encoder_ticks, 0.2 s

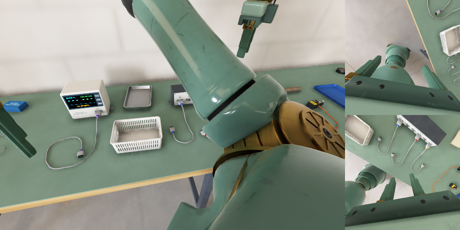R joints 127 14 64 105 18 125 11, 201 -583 329, 3 -1 -100, -3 -100 1, 38. L joints 138 9 -90 98 164 -110 125, 358 -25 333, 0 0 -100, 0 -100 0, 110. Torso joints 270. Camera 137 -73 493, 38 -65 -66, -86 -51 0
3495,2204,2777,3239,2248,3471,2174,38,3623,2152,1023,3166,3910,794,3469,110,270

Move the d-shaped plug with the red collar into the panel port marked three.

3448,2222,2791,3275,2332,3481,2193,38,3607,2179,1010,3146,3904,769,3436,110,270
